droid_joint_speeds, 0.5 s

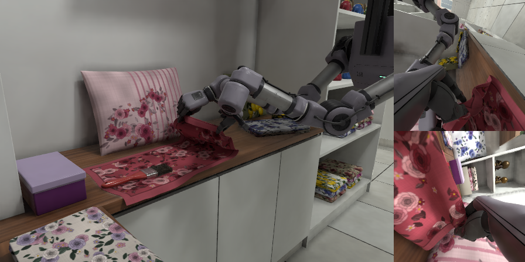R joints 43 -15 68 -14 -50 -45, 763 -159 109, 52 -41 -75, 75 64 18, 0, tips 14 43 124, 21 55 125, 5 45 63, -12 43 56, -28 40 51. L joints 49 -8 67 59 -106 -115, 624 5 110, 37 -55 -74, 69 70 -18, 3, tips 14 -25 124, 20 -40 121, 5 -45 63, -12 -43 55, -28 -40 51. Torso joints 342. Base. Camera 823 962 376, -11 -96 -27, -99 11 1

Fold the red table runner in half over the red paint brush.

[-0.01, 0.00, 0.02, 0.00, -0.01, -0.01, 1.00, 0.000, 0.000, 0.000, 0.000, 0.000, 0.000, 0.000, 0.000, 0.000, 0.000, 0.000, 0.000, 0.000, 0.000, 0.000, -0.02, 0.00, 0.02, 0.00, 0.00, 0.01, 1.00, 0.000, 0.000, 0.000, 0.000, 0.000, 0.000, 0.000, 0.000, 0.000, 0.000, 0.000, 0.000, 0.000, 0.000, 0.000, 0.000, 0.229, 0.191, -0.003]
